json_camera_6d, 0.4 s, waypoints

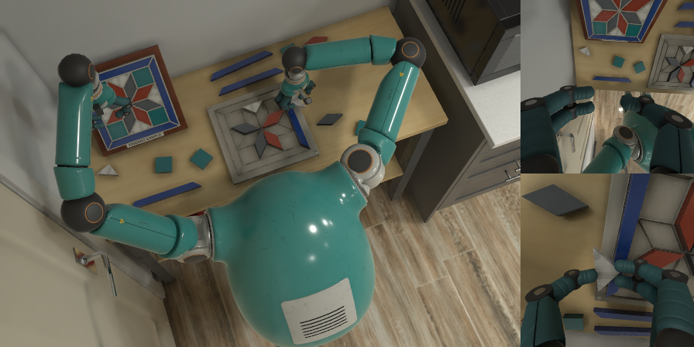R 108 -221 1795, 6 37 93, -85 51 -14, 21, tips 0 -21 130, 12 17 131, -12 17 131. L -373 -134 1453, 6 36 93, 94 -34 7, 32, tips 0 25 129, 12 -24 131, -12 -24 131. Base. Camera 1649, -6 -36 -93
{"right": {"position": [0.108, -0.221, 1.795], "rotation": [0.527, 0.778, -0.342, -0.847, 0.511, -0.144], "gripper": 0.021, "thumb": [0.000, -0.021, 0.130], "index": [0.012, 0.017, 0.131], "middle": [-0.012, 0.017, 0.131]}, "left": {"position": [-0.373, -0.134, 1.453], "rotation": [-0.341, -0.870, 0.355, 0.938, -0.341, 0.066], "gripper": 0.032, "thumb": [0.000, 0.025, 0.129], "index": [0.012, -0.024, 0.131], "middle": [-0.012, -0.024, 0.131]}, "base": [0.000, 0.000, 0.000]}

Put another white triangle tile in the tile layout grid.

{"right": {"position": [0.075, -0.173, 1.787], "rotation": [0.343, 0.864, -0.368, -0.937, 0.342, -0.071], "gripper": 0.006, "thumb": [0.000, -0.017, 0.128], "index": [0.012, 0.013, 0.130], "middle": [-0.012, 0.013, 0.129]}, "left": {"position": [-0.373, -0.134, 1.453], "rotation": [-0.341, -0.870, 0.355, 0.938, -0.341, 0.065], "gripper": 0.032, "thumb": [0.000, 0.025, 0.130], "index": [0.012, -0.024, 0.131], "middle": [-0.012, -0.024, 0.131]}, "base": [0.000, 0.000, 0.000]}
